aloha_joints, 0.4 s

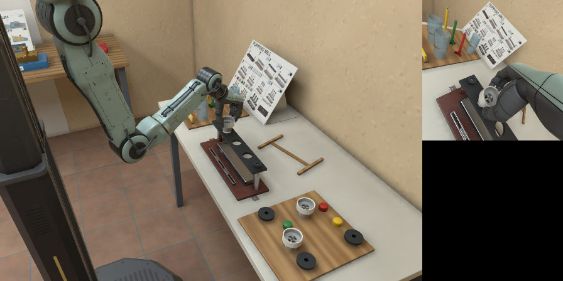R joints -17 6 109 5 -79 -7, 574 185 164, 0 0 -100, 91 41 0, 51, tips 20 21 149, 31 92 150, 8 91 150, -14 52 67. Torso joints 728. Base. Camera 54 -868 898, 32 75 -58, 92 -40 -2
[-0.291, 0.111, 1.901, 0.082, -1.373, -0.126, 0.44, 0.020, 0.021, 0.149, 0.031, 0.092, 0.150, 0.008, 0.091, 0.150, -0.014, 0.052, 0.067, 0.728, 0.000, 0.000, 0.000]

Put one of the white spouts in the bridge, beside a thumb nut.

[-0.291, 0.102, 1.882, 0.083, -1.345, -0.128, 0.31, 0.022, 0.043, 0.145, 0.030, 0.080, 0.148, 0.008, 0.080, 0.147, -0.014, 0.052, 0.067, 0.728, 0.000, 0.000, 0.000]
